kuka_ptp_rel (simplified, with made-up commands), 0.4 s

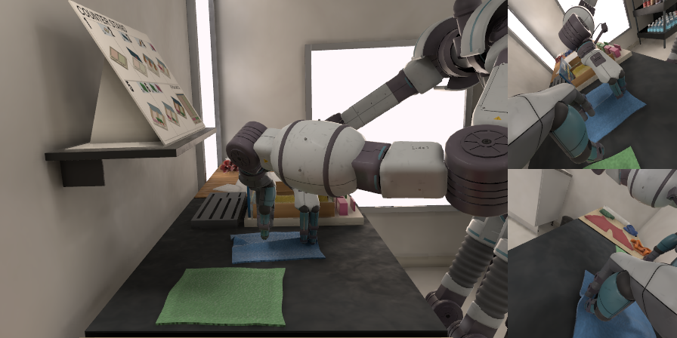R joints 69 29 -80 104 70 -53 -22, 529 117 31, 1 1 -100, 0 100 1, 0, tips 22 41 153, 30 61 154, 6 60 153. L joints 57 48 -46 95 92 -76 -61, 645 226 105, 0 0 -100, 1 100 0, 62, tips 21 -17 153, 30 -99 154, 6 -99 154. Torso joints 527. Base. Camera 597 1208 434, 7 -98 -18, -100 -7 -4

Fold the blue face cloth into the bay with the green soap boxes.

R: PTP_REL {A1 -1.11, A2 0.84, A3 -0.36, A4 3.11, A5 -2.69, A6 -0.18, A7 2.76}
L: PTP_REL {A1 0.35, A2 -2.93, A3 -1.29, A4 1.00, A5 -3.08, A6 1.17, A7 3.22}
L: GRIP(62.2)
